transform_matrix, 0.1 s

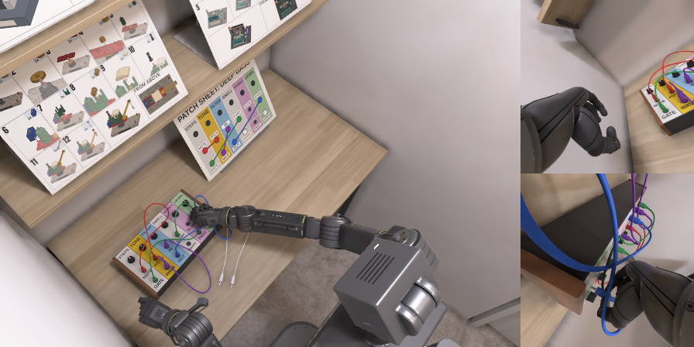R 678 -82 884, 93 -17 -33, 18 98 0, 1, tips 14 29 90, 15 46 92, 6 38 53, -8 37 47, -18 35 43. L 495 245 1007, 33 9 -94, -91 -25 -34, 12, tips 14 -22 90, 14 -57 92, 5 -37 62, -8 -34 55, -18 -33 50. Base. Camera 154 285 2187, 30 -41 -86, -75 -66 6
right matrix: -0.322 0.181 0.929 0.678 0.064 0.983 -0.170 -0.082 -0.945 0.005 -0.328 0.884; gripper: 0.001; thumb: 0.014 0.029 0.090; index: 0.015 0.046 0.092; middle: 0.006 0.038 0.053; ring: -0.008 0.037 0.047; little: -0.018 0.035 0.043
left matrix: 0.262 -0.907 0.330 0.495 -0.965 -0.247 0.086 0.245 0.003 -0.341 -0.940 1.007; gripper: 0.012; thumb: 0.014 -0.022 0.090; index: 0.014 -0.057 0.092; middle: 0.005 -0.037 0.062; ring: -0.008 -0.034 0.055; little: -0.018 -0.033 0.050
base: 0.000 0.000 0.000

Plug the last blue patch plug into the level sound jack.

right matrix: -0.323 0.182 0.929 0.677 0.062 0.983 -0.171 -0.087 -0.944 0.002 -0.329 0.876; gripper: 0.000; thumb: 0.018 0.050 0.077; index: 0.020 0.026 0.077; middle: 0.006 0.038 0.052; ring: -0.008 0.036 0.047; little: -0.018 0.036 0.042
left matrix: 0.262 -0.907 0.329 0.495 -0.965 -0.247 0.087 0.244 0.003 -0.340 -0.940 1.006; thumb: 0.014 -0.022 0.091
